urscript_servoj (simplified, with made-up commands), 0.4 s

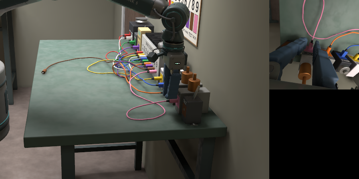R joints 40 63 45 4 73 -26, 615 -464 66, 2 7 -100, 26 96 7, 22. Torso joints 137. Base. Camera 4 -1451 520, 41 84 -36, 90 -43 4
servoj([0.6919, 1.0949, 0.7864, 0.0657, 1.2828, -0.4511])
rq_move(192)
set_torso([0.137])
set_base([0.000, 0.000, 0.0000])

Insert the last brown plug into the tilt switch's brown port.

servoj([0.6663, 0.8531, 1.1952, 0.0965, 1.1076, -0.2704])
